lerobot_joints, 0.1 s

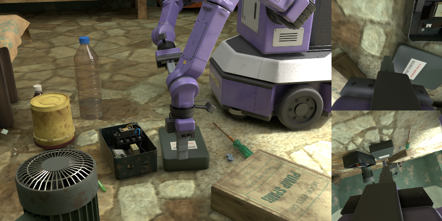R joints 84 31 73 102 120 29 -57, 432 100 168, -8 83 -55, -99 -3 10, 0. L joints 127 26 -15 95 -5 -31 -6, 460 469 69, 1 5 -100, 8 -100 -5, 0. Torso joints 12. Camera 619 1444 661, -11 -90 -42, -99 12 -1
{"right_j1.pos": 83.9, "right_j2.pos": 30.6, "right_j3.pos": 73.5, "right_j4.pos": 102.2, "right_j5.pos": 119.8, "right_j6.pos": 28.6, "right_j7.pos": -56.6, "right_grip.pos": 0, "left_j1.pos": 127.0, "left_j2.pos": 26.3, "left_j3.pos": -14.7, "left_j4.pos": 94.9, "left_j5.pos": -5.0, "left_j6.pos": -30.7, "left_j7.pos": -5.7, "left_grip.pos": 0, "t1.pos": 12.0}

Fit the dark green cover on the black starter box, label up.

{"right_j1.pos": 83.5, "right_j2.pos": 19.8, "right_j3.pos": 62.8, "right_j4.pos": 101.2, "right_j5.pos": 129.0, "right_j6.pos": -6.2, "right_j7.pos": -26.8, "right_grip.pos": 0, "left_j1.pos": 126.6, "left_j2.pos": 26.1, "left_j3.pos": -14.3, "left_j4.pos": 94.2, "left_j5.pos": -7.1, "left_j6.pos": -30.9, "left_j7.pos": -8.5, "left_grip.pos": 0, "t1.pos": 11.9}
